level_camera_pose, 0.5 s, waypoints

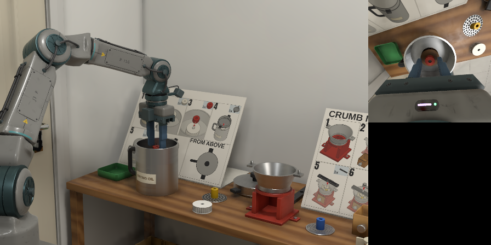R -79 470 1659, 1 100 1, 71 0 -71, 40. Camera 618, 0 24 97, 100 -1 0
R480618665501600501571500429040

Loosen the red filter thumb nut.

R480621665501600501571500430040
